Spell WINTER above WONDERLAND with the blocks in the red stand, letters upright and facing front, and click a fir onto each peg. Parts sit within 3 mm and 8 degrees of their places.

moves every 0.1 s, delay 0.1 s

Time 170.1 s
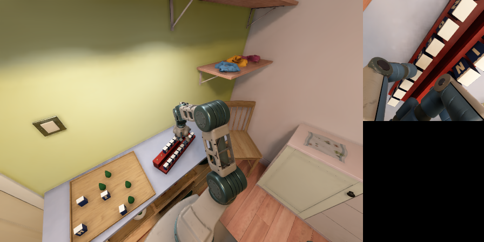C538 R499660400504599513427494568034t500473657i477500598m500526657r479500625e526561337

R462497450497481498500
R462500450497481498500
R461501450497481499500e491497484
R461501450497481499500e492498485
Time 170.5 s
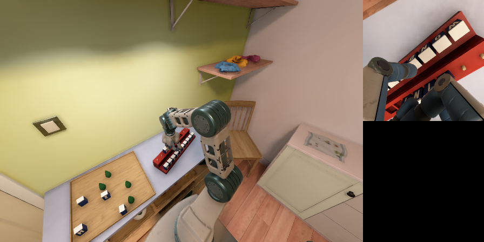C538 R481658376503599511409498542034t500473657i477500598m500526657r479500625e522556326

R462500450496481499500e490499488
R462499451496481499500
R462500451497481499500
R462500450497481500500
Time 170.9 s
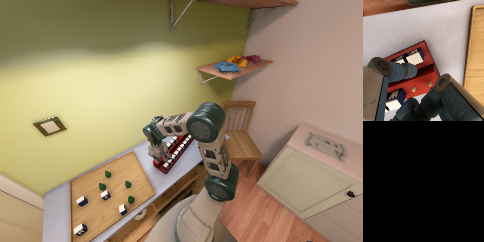C538 R467659358503600508402501519034t500473657i477500598m500526657r479500625e519555322

R462500450497481500500
R462500451497481500500
R462501451497481500500
R462500450497481500500
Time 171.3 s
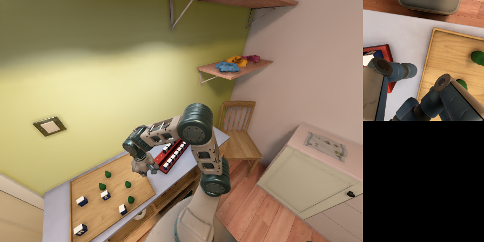C538 R451659337501600505400502491034t500473657i477500598m500526657r479500625e511555320

R462500450497481500500e472507493
R463501451498481500500e470509491
R464504453498482501500e469509490
R469514459498484501500e468511490
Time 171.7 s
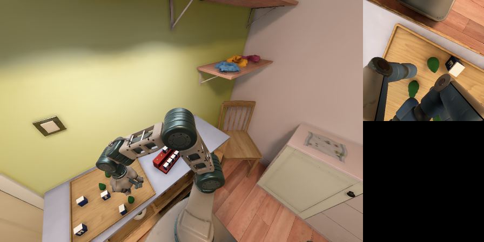C538 R435659315501600503407502463034t500473657i477500598m500526657r479500625e499558317

R475523468498487501500
R485523481499492500500
R492517491499497501500
R497508497499499501500
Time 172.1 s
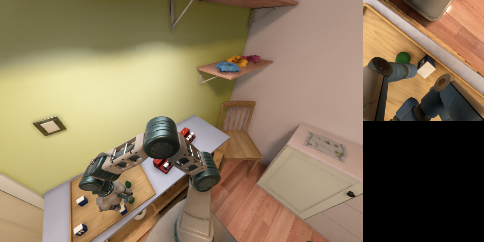C538 R426667304501600501414501449034t500473657i477500598m500526657r479500625e486562313

R500502499
R500500500
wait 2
Rm500498500
hold
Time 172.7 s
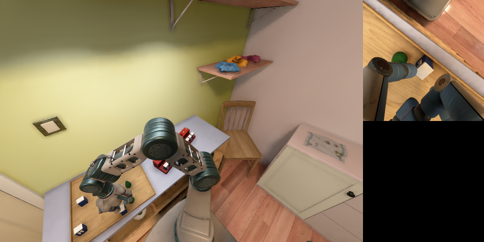C538 R425668303500600500414500449032t500473657i477500598m500525657r479500625e484563313

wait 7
R500504500
R500510500
R500519500
R500525500
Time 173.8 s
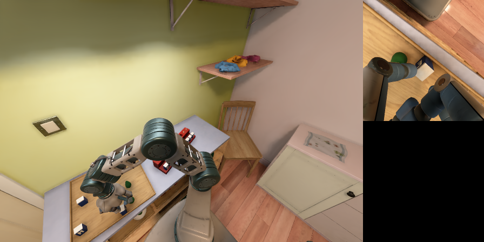C538 R425671303500600500414500449032t500473657i477500598m500524657r479500625e482565312

R500522500
R500514500
R500506500
hold
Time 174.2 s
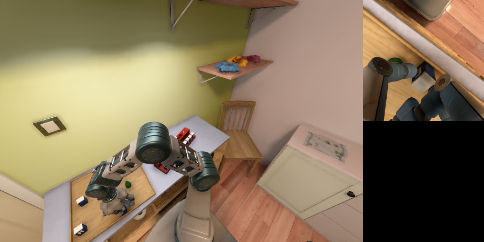C538 R425679303500600500414500449032t500473657i477500598m500524657r479500625e479567312

hold
Rt500509500m500494500
hold
hold
Rt500503500m500497500
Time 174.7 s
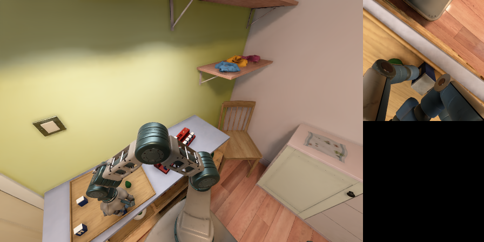C538 R425679303500600500414500449021t500480657i477500598m500521658r479500625e479567312

Rt500504500m500494500
Rt500505500m500492499
Rt500507499m500491498
Rt500508497m500489496
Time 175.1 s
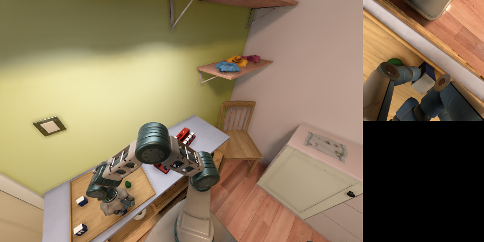C538 R425679303500600500414500449019t500481659i477500598m500520659r479500625e479567312

Rt500508495m500488494
Rt500509494m500490495
hold
hold
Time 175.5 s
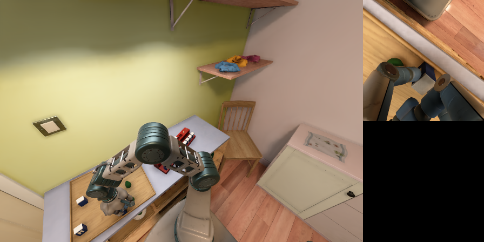C538 R425679303500600500414500449019t500482657i477500598m500520659r479500625e479567312

R501497500
R501492500
R500480500
R500470501
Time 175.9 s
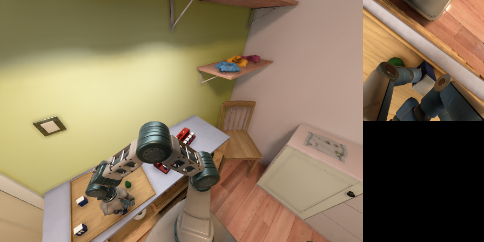C538 R425675303500600500414500449019t500483657i477500598m500521659r479500625e481565312

R502463504500501500500
R506460510501503500500
R515459525501507500500
R523461540501511500500
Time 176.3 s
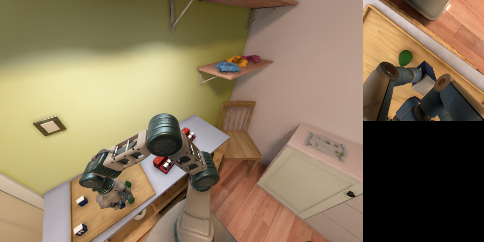C538 R427661306499600501413500451019t500483657i477500598m500521659r479500625e488561314

R529466550502513500500
R531473553502514500500e538493507
R532484554502515500500
R533493555502516500500
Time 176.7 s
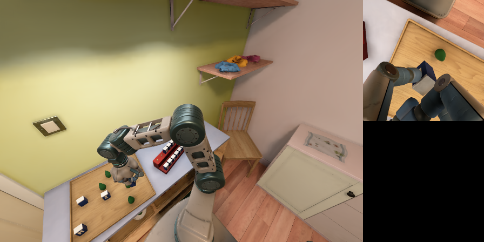C538 R441647330499600503404500472019t500483657i477500598m500521659r479500625e508555319

R532499555502516500500
R532500555502515500500
R533500554503515501500
R532500554503515501500
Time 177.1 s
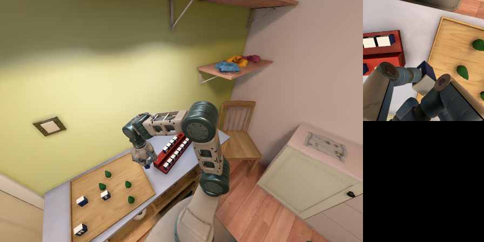C538 R453647351499600505400500492019t500483657i477500598m500521659r479500625e514554321

R531500554502515501500
R532500555502515501500
R532500555503515502500
R532500554503515502500
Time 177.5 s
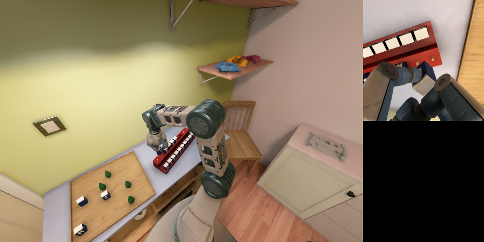C538 R467647374499600508401498514019t500483657i477500598m500521659r479500625e519555325

R532499554502515502500e506509518
R532500555502515501500
R533500554503515502500
R530500553503515502500
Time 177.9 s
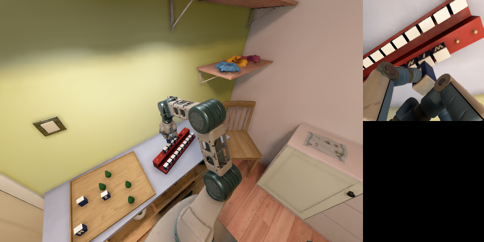C538 R482647400498599512408494538019t500483657i477500598m500521659r479500625e522559336

R528500548502514502500
R524501541502511502500
R516506528502508501500
R508511516
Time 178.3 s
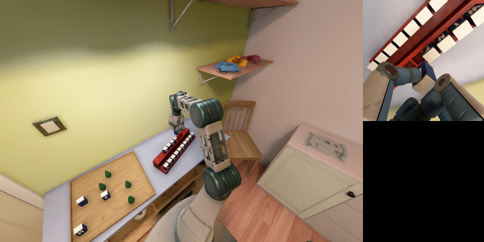C538 R492648417497599514415491553019t500483657i477500598m500521659r479500625e522563345

R502514507501502500500
R501513502
R501508500
R500503499
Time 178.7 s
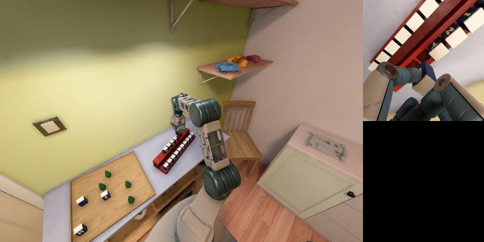C538 R493653419498599515416490554019t500483657i477500598m500521659r479500625e522564348

hold
hold
hold
R500506500502499503500
R501513499504498506500
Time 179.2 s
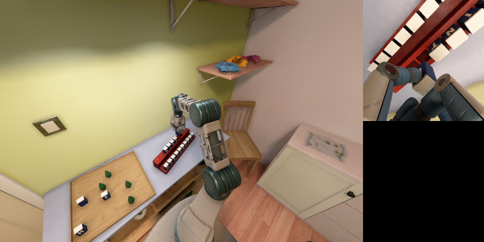C538 R493653419497599515416489554019t500483657i477500598m500521659r479500625e523564347

R502517498504499506500e512504495
R501517499503499504500
R500515499
R500513499500500501500
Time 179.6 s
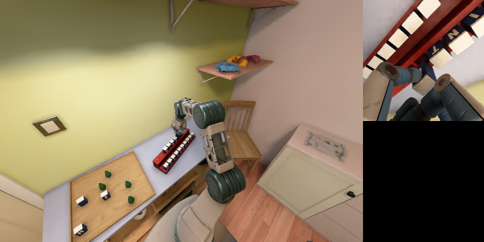C538 R494660419490598520416481551019t500483657i477500598m500521659r479500625e526566347

R501509498
R501506497
R501505496
R500505497
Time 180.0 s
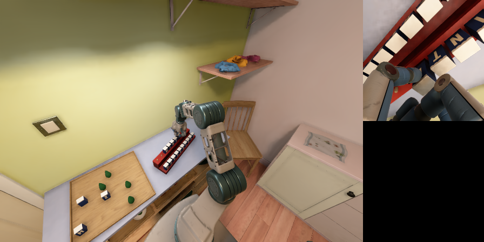C538 R494664418490598520417481552019t500483657i477500598m500521659r479500625e526566347

R500504499499500500500
R500504501497500500500
R499504504492500499500
R499504506489500498500
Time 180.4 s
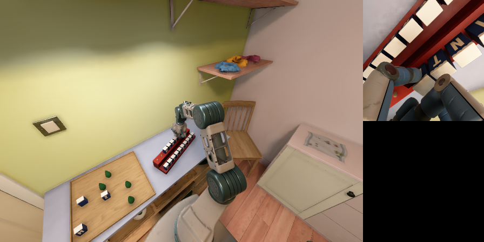C538 R494666418490598517417482552019t500483657i477500598m500521659r479500625e525568350

R499503505493500498500
hold
hold
R500500500500500500500
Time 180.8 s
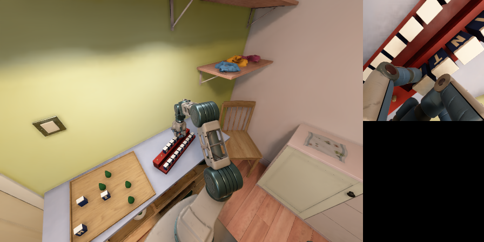C538 R494667419492599508416489554019t500483657i477500598m500521659r479500625e523570354

hold
Rt500488499m500499500
Rt500491497m500499500
Rt500491497m500501500
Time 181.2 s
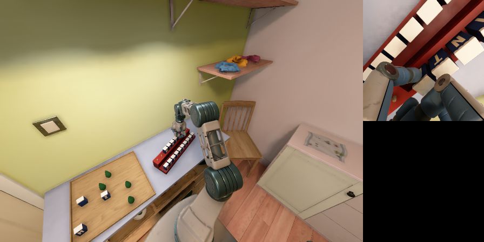C538 R494667419492599508416489554020t500481656i477500598m500521659r479500625e523570354

Rt500495500m500501500
Rt500499502
Rt500501503m500501500
Rm500502499
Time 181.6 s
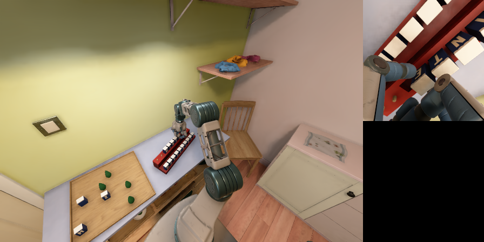C538 R494667419492599508416489554030t500472656i477500598m500521659r479500625e523570354

hold
Rm500502499
hold
Rm500501499
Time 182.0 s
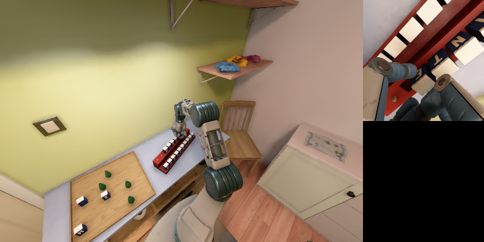C538 R494667419492599508416489554030t500474657i477500598m500523658r479500625e523570354

Rt500500501
hold
R500499500
R500495500
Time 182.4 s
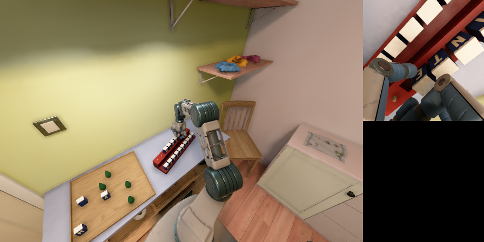C538 R494667419492599508416489554031t500474658i477500598m500524657r479500625e523570354

R499491500
R497482498500498500500
R492477493500495499500
R479480482500487498500
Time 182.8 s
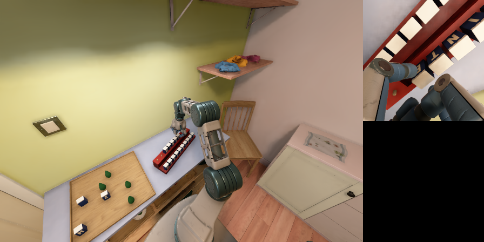C538 R493661419492599508415489552031t500474658i477500598m500524657r479500625e524569352

R464488470501478497500
R454495463501471497500
R450498459501468497500
R449500458501467497500e480497484
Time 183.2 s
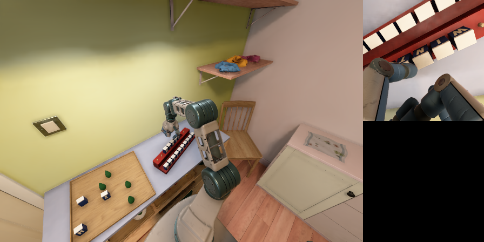C538 R477657406493599507402492520031t500474658i477500598m500524657r479500625e519564346

R449500457501467497500e479499485
R450500457501467497500e477499487
R449500457501467497500e475499488
R448500457501467497500
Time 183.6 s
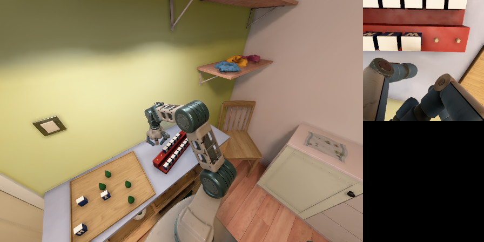C538 R453656385495600506406497466031t500474658i477500598m500524657r479500625e507563338

R448500457500467497500
R449500458500468498500
R449501458500468498500
R449500457500467498500
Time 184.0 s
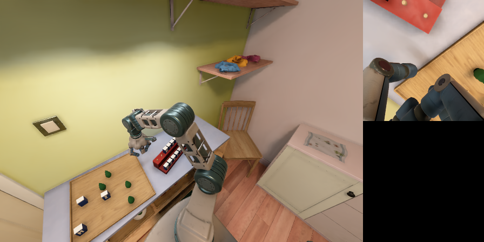C538 R431657367496600504433501426031t500474658i477500598m500524657r479500625e493564334

R449500457500467498500e465510491
R449500457500467498500
R450500457500467499500
R449500457500467499500
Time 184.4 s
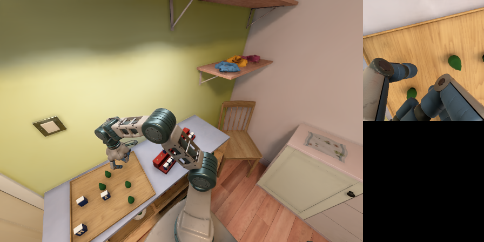C538 R409657348498600503476502403031t500474658i477500598m500524657r479500625e477568330

R449500458500467499500
R449500458500467499500
R449501458500468499500e456518483
R449502458500468499500e455522482
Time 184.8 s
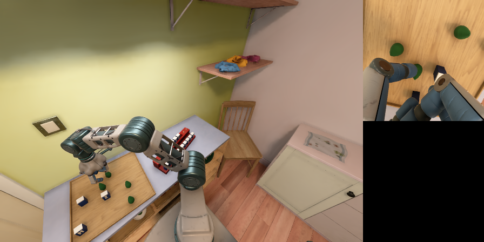C538 R390656333499600502519502402031t500474658i477500598m500524657r479500625e463571325

R451505459499468499500
R457517464499472500500
R465529471499478500500
R477527481500486500500
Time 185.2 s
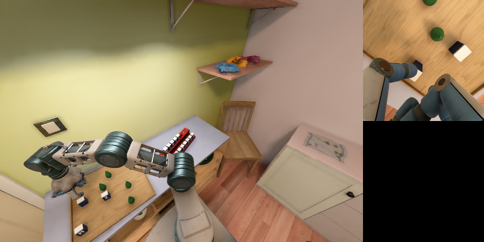C538 R371663316500600500559500419031t500474658i477500598m500524657r479500625e444582318

R489519491500493501500
R497510498
R500503500500499501500
hold
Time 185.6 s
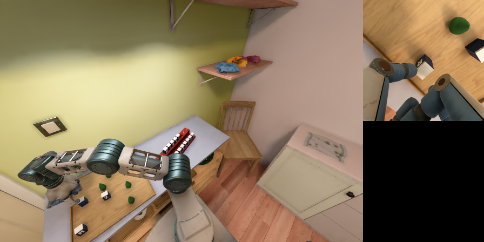C538 R366669312500600500566500425031t500474658i477500598m500524657r479500625e436588314

hold
R500500501
R500502501
R500506500
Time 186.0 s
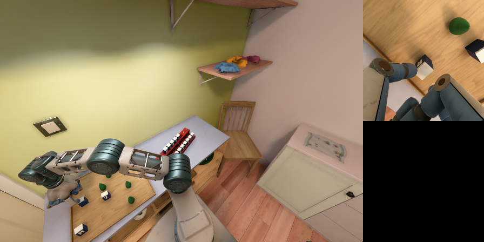C538 R366670312500600500567500426031t500474658i477500598m500524657r479500625e437588314

R500514500
R500523500
R500525500499500500500
R500518500
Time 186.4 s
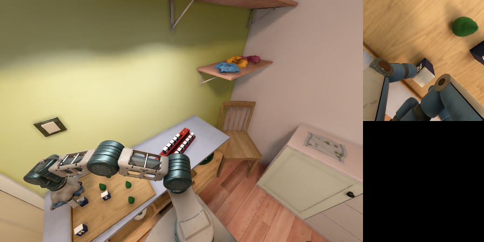C538 R366677312500600500567500426031t500474658i477500598m500524657r479500625e436590314

R500509500
hold
hold
hold
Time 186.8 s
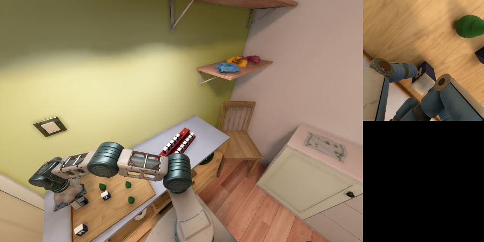C538 R366680312500600500567500426031t500474658i477500598m500524657r479500625e435592315

Rt500508500m500494500
hold
hold
Rt500504499m500497500
Rt500505498m500495499
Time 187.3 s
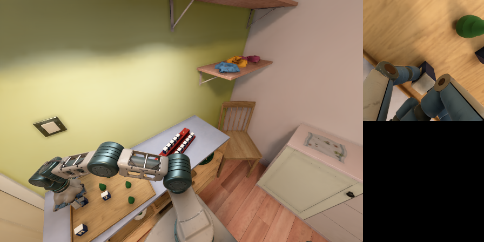C538 R366680312500600500567500426021t500480658i477500598m500520658r479500625e435592315

Rt500507497m500493498
Rt500508497m500491497
Rt500508497m500489496
Rt500508497m500487494
